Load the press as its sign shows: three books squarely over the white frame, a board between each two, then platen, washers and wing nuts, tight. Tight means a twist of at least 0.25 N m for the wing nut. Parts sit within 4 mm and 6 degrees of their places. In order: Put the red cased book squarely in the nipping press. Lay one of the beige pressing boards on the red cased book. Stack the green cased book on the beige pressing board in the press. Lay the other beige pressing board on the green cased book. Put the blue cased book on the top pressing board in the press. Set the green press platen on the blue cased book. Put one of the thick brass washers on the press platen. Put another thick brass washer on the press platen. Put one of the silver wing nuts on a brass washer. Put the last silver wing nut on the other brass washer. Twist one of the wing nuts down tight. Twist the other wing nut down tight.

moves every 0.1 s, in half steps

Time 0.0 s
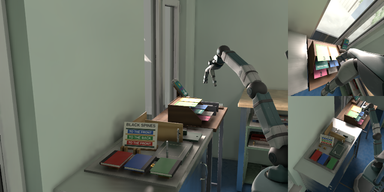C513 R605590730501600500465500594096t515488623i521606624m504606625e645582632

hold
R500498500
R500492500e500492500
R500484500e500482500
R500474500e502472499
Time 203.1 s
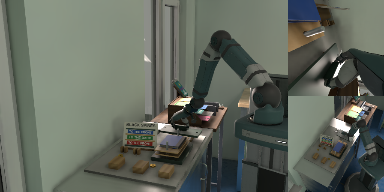C513 R553645677519585549407500536064t518508625i521586625m504586625e592518613

hold
R500474497
R502450499
R502418499
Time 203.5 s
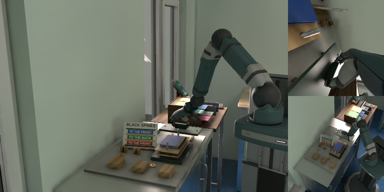C513 R553641677519585550407500536064t517508625i521586625m504587625e593515611

R499402496
R490390487500496500500t498539491
R480390475500494500500
R461406454500488500500
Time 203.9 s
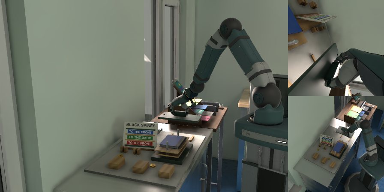C513 R551621674517585550406500534064t515508625i521586625m504587625e600503599

R444430435502482499500
R431462425502478499500
R426484418502476499500
R423502415500476500500
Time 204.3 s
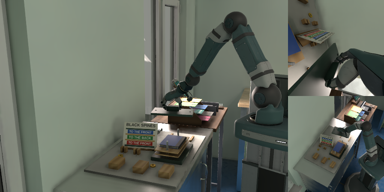C513 R538612660511584553402500520064t515508624i521586625m504587625e601498589

R422506414500476500500
R425508411500476500500
R427506410500474500500
R430506405500474500500
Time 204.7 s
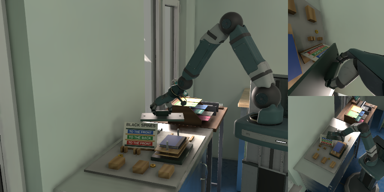C513 R522614643502584554400501502064t515508624i521586625m504587625e595499584

R434506402500474500500
R439506400500474500500
R443506398500474500500
R449506395500474500500
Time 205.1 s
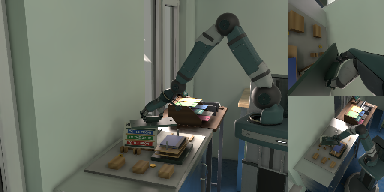C513 R509616624493584554401501484064t515508624i521586625m504587625e590500579

R453506392500474500500
R458504391500476500500
R461504388500476500500
R465506388501474502500
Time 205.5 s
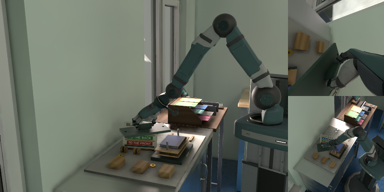C513 R500618602484584552406502467064t515508624i521586625m504587625e585501572

R470506387501474502500
R472506387500476500500
R474504389500476500500
R475504393500476500500
